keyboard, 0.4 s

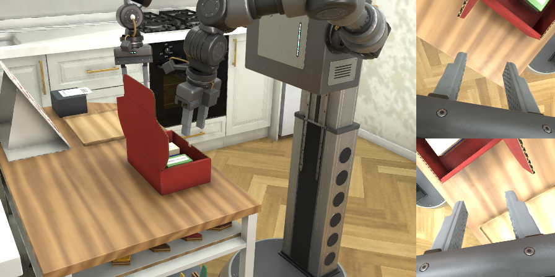R -213 438 1369, 6 99 -11, -98 4 -18, 47. L -29 435 1048, -13 98 14, 62 -3 79, 45. Base. Camera 657, 1 41 91, 100 -1 0

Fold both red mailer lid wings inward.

R> a33 r14 s14 k4 q15 l1 L> a36 r11 w1 i1 e16 j1
